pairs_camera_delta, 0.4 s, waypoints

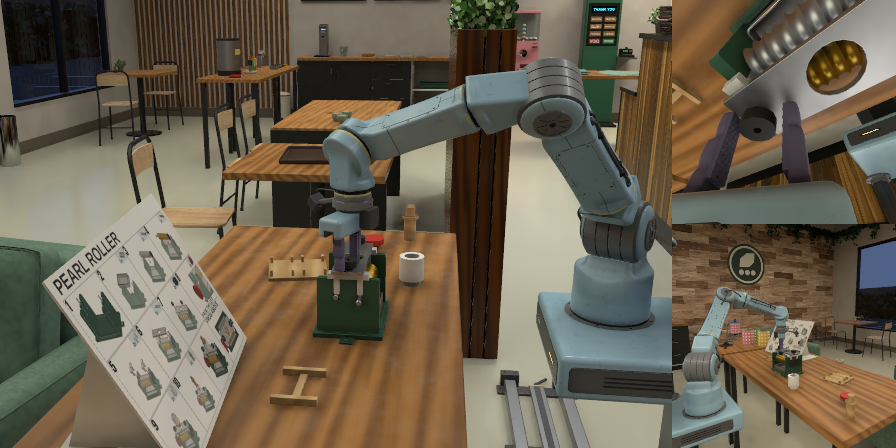R 30 58 1276, 1 96 27, 53 -24 81, 39. Base. Camera 547, 0 -96 -27

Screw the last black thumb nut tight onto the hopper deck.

position x=-11 y=+0 z=+0 rotation rx=-0.3 ry=-35.0 rz=-10.0
